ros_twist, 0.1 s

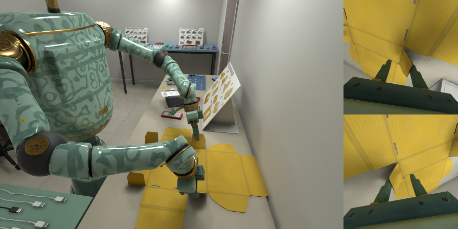R 585 -194 914, 23 33 -92, -11 94 31, 50. L 554 75 913, 30 -27 -92, -10 94 -31, 50. Base. Camera 611 -590 1416, -22 83 -51, 97 25 -1

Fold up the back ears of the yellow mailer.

right_twist: {linear: {x: -0.034, y: 0.130, z: 0.019}, angular: {x: 0.28, y: 0.03, z: -0.03}}
right_gripper: {position: 0.050}
left_twist: {linear: {x: 0.001, y: -0.137, z: 0.011}, angular: {x: -0.33, y: -0.10, z: -0.01}}
left_gripper: {position: 0.050}
cmd_vel: {linear: {x: 0.000, y: 0.000}, angular: {z: 0.00}}
